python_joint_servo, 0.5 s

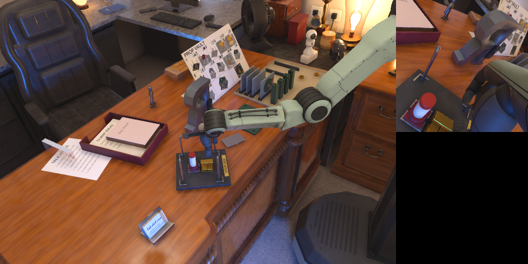R joints -36 40 59 -36 -100 93, 672 284 100, 2 4 -100, 47 -88 -3, 14, tips 22 33 129, 23 80 130, 8 52 89, -13 49 80. Torso joints 668. Base. Camera 272 1117 983, 35 -68 -65, -91 -40 -8
arm.servo_j([-0.631, 0.702, 1.023, -0.629, -1.749, 1.617])
arm.gripper.move(0.014)
arm.move_thumb(0.022, 0.033, 0.129)
arm.move_index(0.023, 0.080, 0.130)
arm.move_middle(0.008, 0.052, 0.089)
arm.move_ring(-0.013, 0.049, 0.080)
torso.move(0.668)
base.move(0.000, 0.000, 0.000)

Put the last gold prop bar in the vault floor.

arm.servo_j([-0.632, 0.737, 1.166, -0.656, -1.895, 1.505])
arm.move_ring(-0.013, 0.049, 0.079)
